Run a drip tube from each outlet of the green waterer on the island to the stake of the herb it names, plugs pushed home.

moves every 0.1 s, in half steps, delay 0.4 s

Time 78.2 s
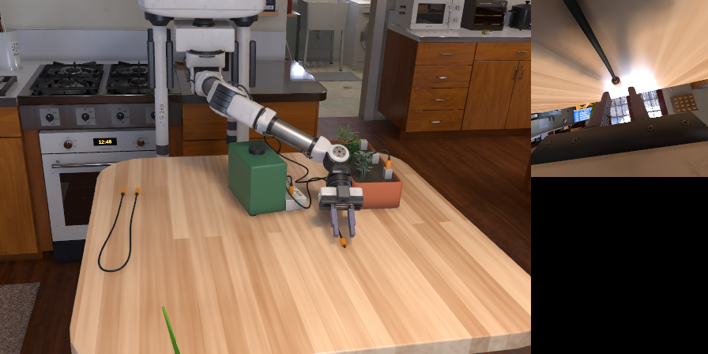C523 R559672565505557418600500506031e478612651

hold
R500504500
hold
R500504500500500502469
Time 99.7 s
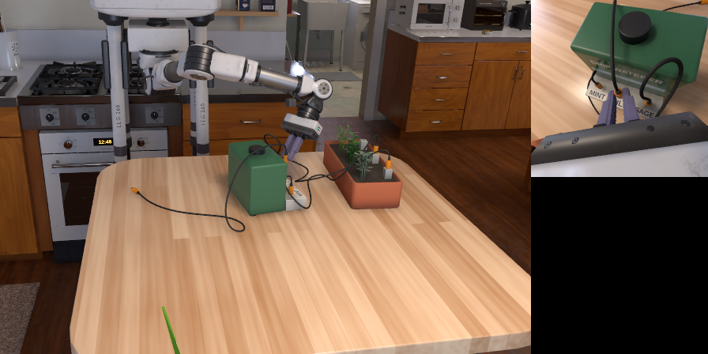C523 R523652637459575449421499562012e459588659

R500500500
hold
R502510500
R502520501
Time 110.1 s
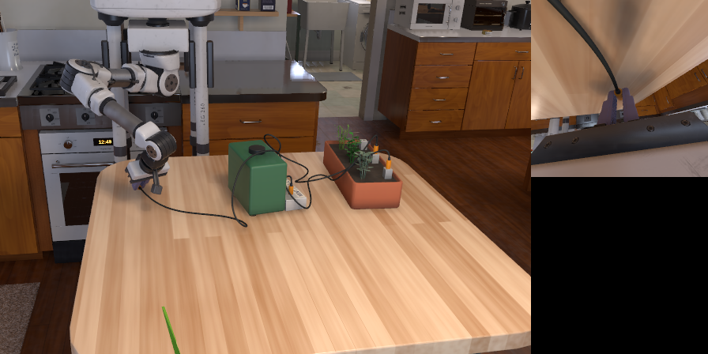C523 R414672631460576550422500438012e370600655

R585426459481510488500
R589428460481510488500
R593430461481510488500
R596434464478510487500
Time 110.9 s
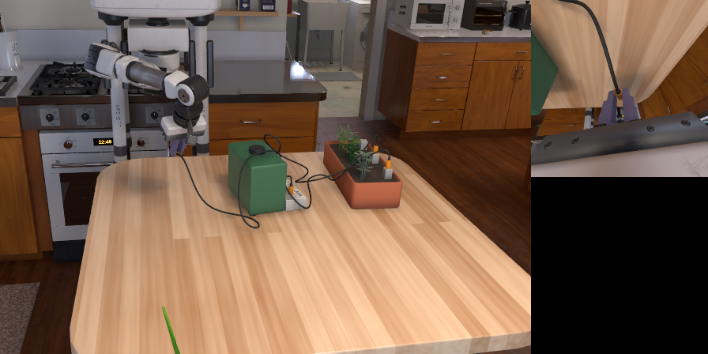C523 R448639615476590537415500447012e390586650

R608448486472512488500e560484500
R609450492472512488500e559494496
R611454498472512488500e560492500
R610460504473514490500e560496502
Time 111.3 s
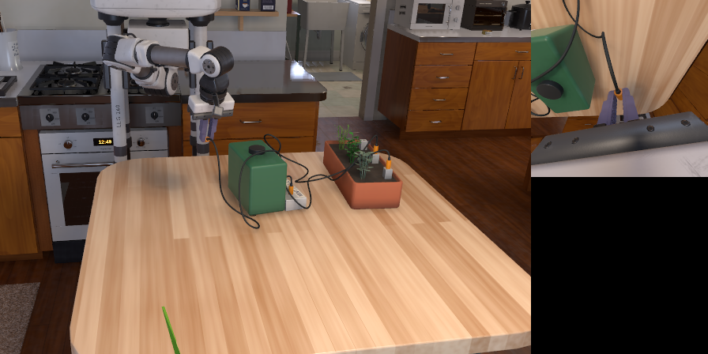C523 R470626611488597523411499455012e403580650

R610462510471514491500e561496504
R609466517471512491500e561502504
R606470522469512491500e564498509
R606476528471512491500e564504509
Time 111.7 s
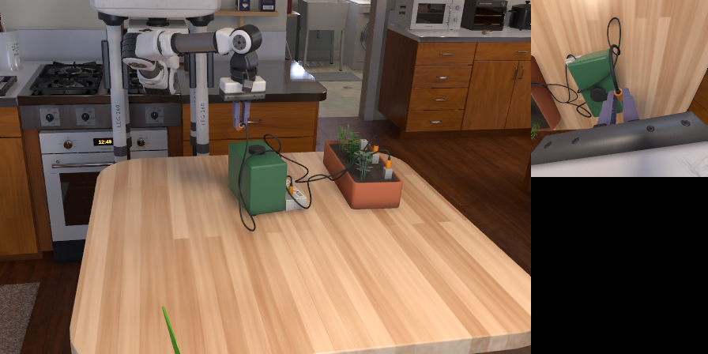C523 R492615610497600505407499463012e415577651

R601480535471512493500e567498514
R598484540472512494500e567494521
R595488545472512494500e571502522
R593492552472510494500e572504524
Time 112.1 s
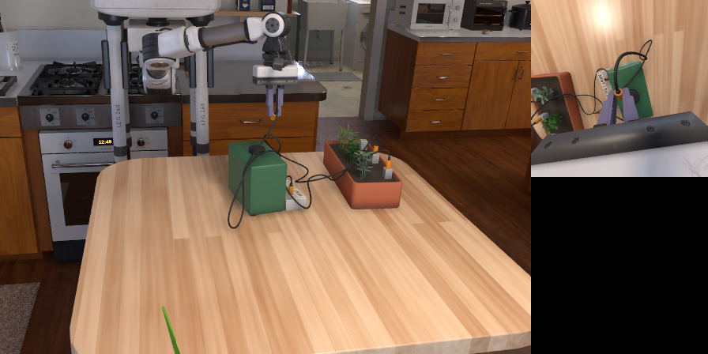C523 R515608615504599484404499472012e429577652

R589498554472510496500
R584500558474510496500
R581504563474510496500
R576508566475510498500
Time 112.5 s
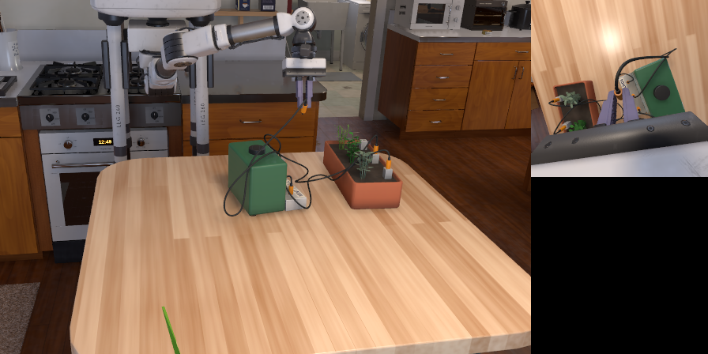C523 R535605624506593465402500481012e444577656

R574512568477510499500
R571516571477510499500
R567520574477508499500
R564524577479508499500
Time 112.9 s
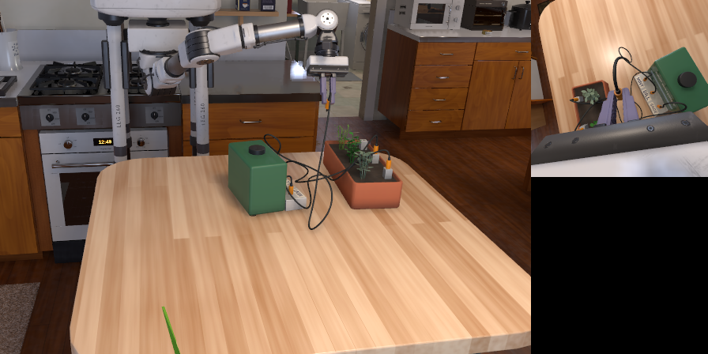C523 R552606637506585448401500489012e459577664

R561526580481508498500
R557530583482508500500
R555534583482506500500
R554540586485504499500
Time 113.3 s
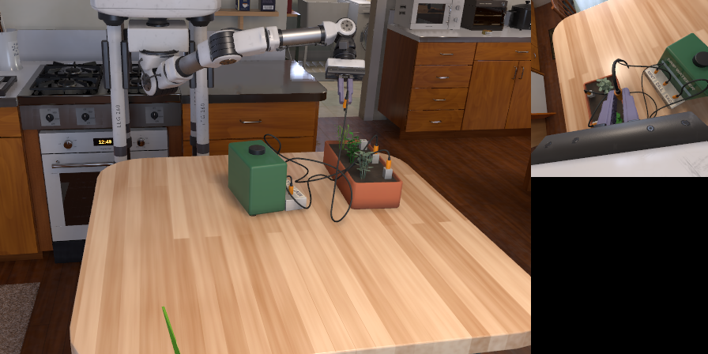C523 R566609653502576435400499496012e474578677

R552546586490504500500
R548554589
R545562590498500500500
R538576581
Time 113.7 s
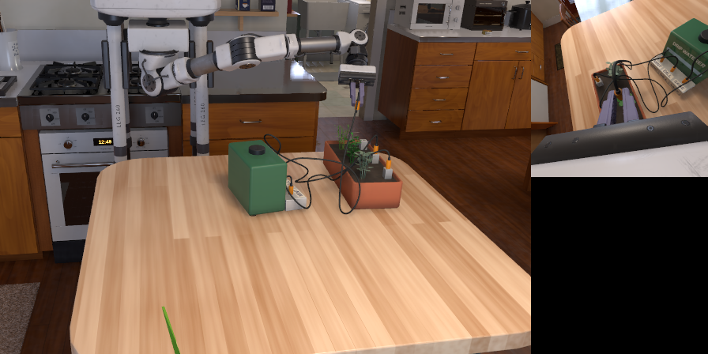C523 R577616670498567426400499502012e489585692

R531584567
R519574537
R509554512
R501530498
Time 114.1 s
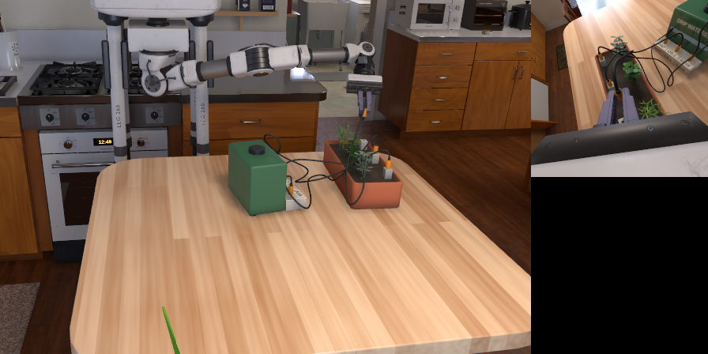C523 R587628689497565424400499503012e500595711

hold
hold
hold
R500510502
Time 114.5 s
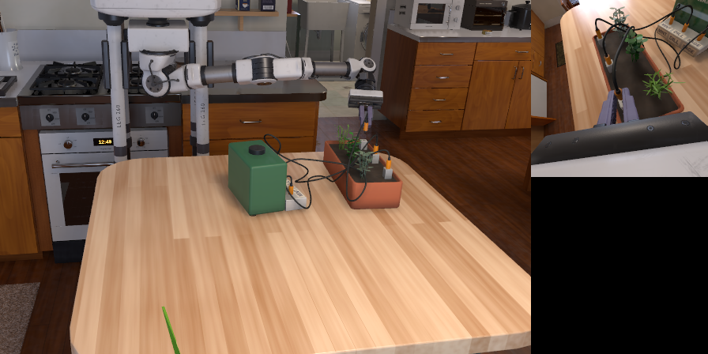C523 R590642696497564424400499503012e503605721

R499520502
R499520502
R500514500
R500510502
R500512502
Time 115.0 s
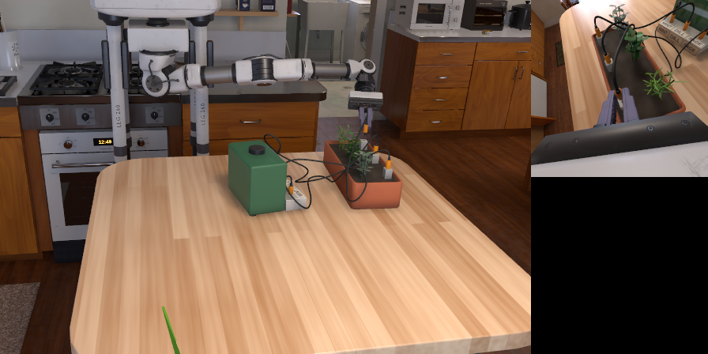C523 R590643695497565424400499503012e503606720

R500514500
R500518500
R500528500502500500500
R500538500506500501500
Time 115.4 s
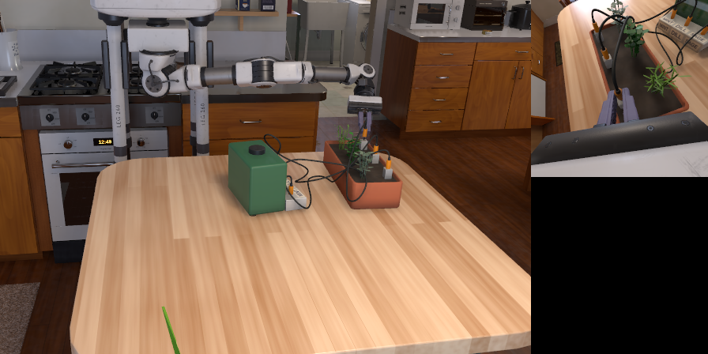C523 R590647696497565424400499503012e504607720

R500544500508498500500
R500554500511498502500
R500546500
R500544500
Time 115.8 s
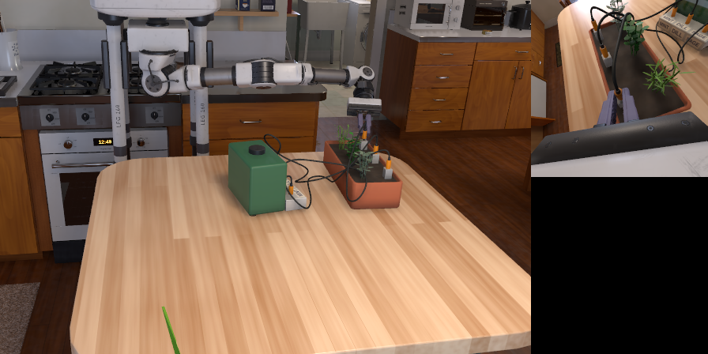C523 R590649696497564423400500504012e504608719

R502530500507500504500
R502512501503500503500
R502502501
R502494501500500502500
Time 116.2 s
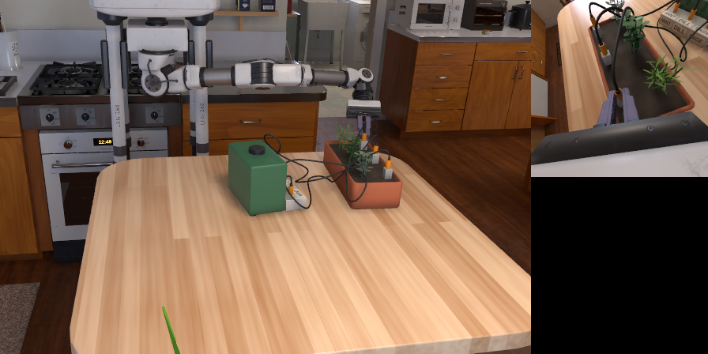C523 R590650695499564423400501503012e504609718

R500492502
hold
hold
R500498500500500500500
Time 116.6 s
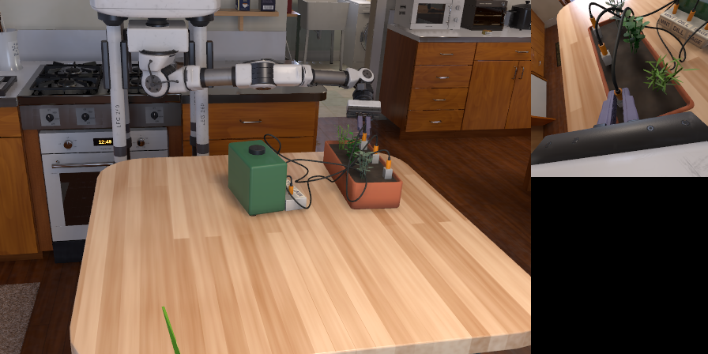C523 R590650695498564424400500503012e504609719

hold
hold
hold
R500500500
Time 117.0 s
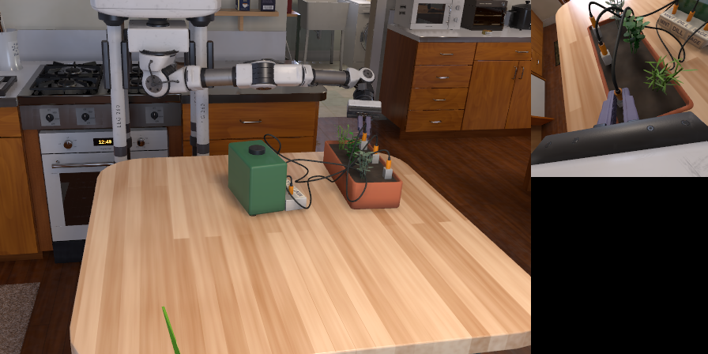C523 R590650695497565424400499503012e504609719

hold
hold
hold
R500500500500500500519
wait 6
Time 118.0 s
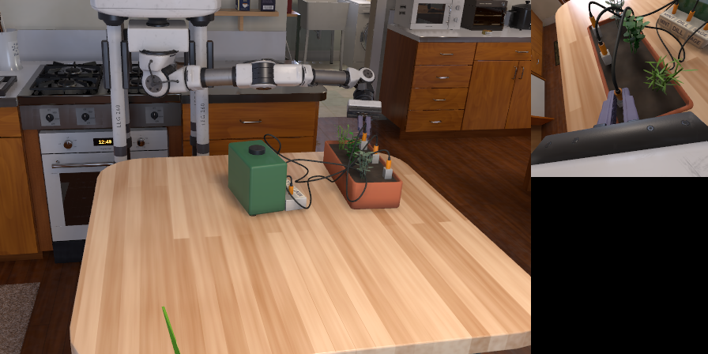C523 R590650695497565424400499503012e504609719

R501488512
R504468532
R498450550502498500500
R487444555508500498500
R467440549516500498500
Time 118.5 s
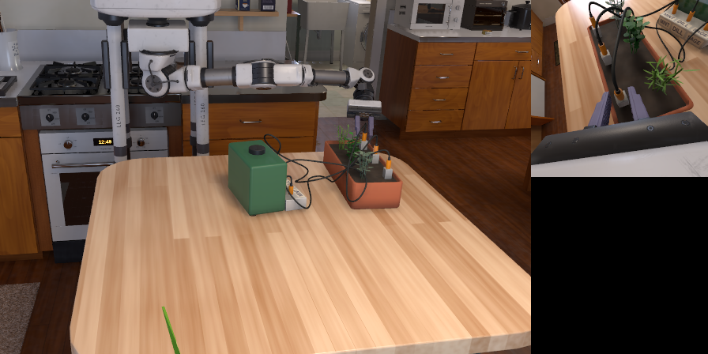C523 R590650695497565424400499503031e504609719

R446440542522502499540
R430438534527502500540
R421440530527502500540
R416438529527500500540
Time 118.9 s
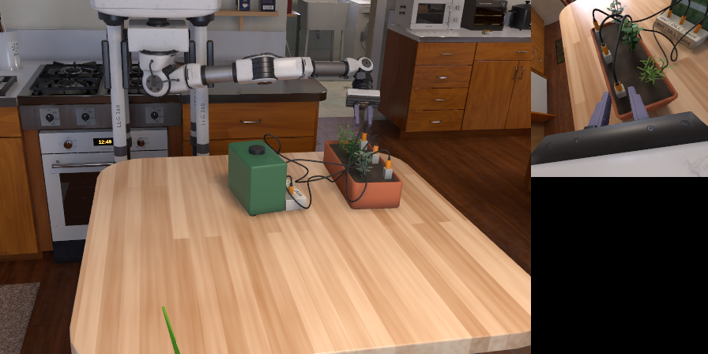C523 R589641704498566425400500503031e503604722

R413436530527500500528
R424444527520502499500e454452447
R444458522513502501500e467458473
R468476514507502502500e481474490
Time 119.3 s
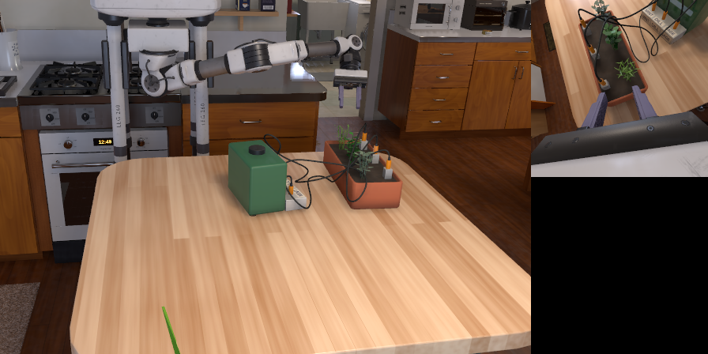C523 R575629712498578438400500503052e497590706

hold
hold
hold
R500500500
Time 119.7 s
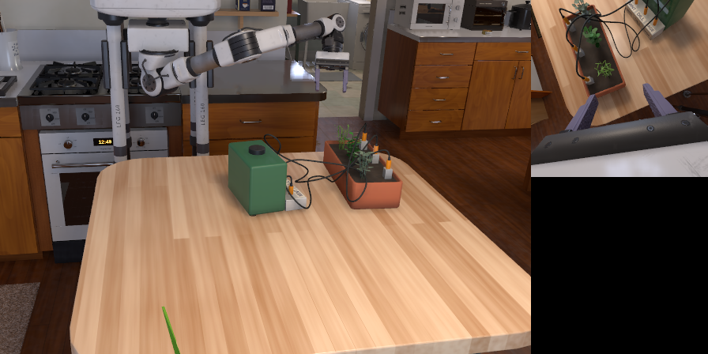C523 R560617717499586449400500503080e488580695

hold
hold
hold
hold
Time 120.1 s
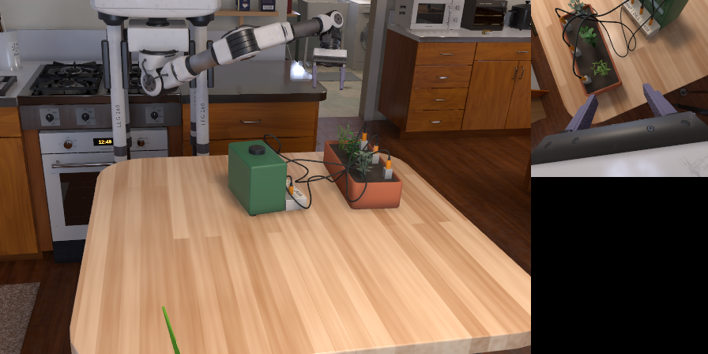C523 R559616718498587450400499503080e487579695

hold
hold
hold
hold
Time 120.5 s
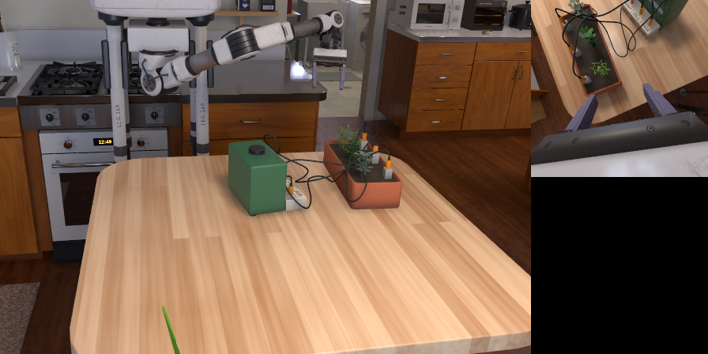C523 R558616718498587450400499503080e487579695

hold
hold
hold
hold
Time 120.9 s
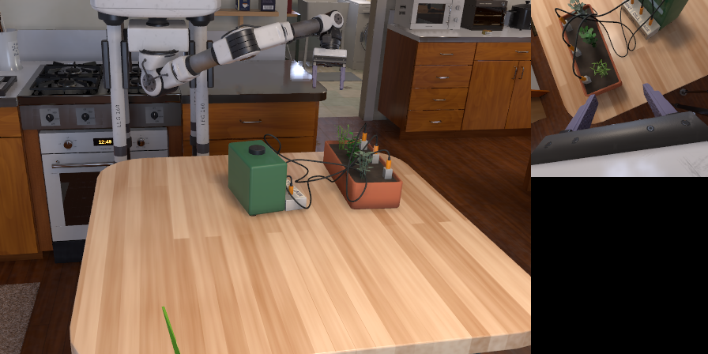C523 R558616718498587450400499503080e487579695

done
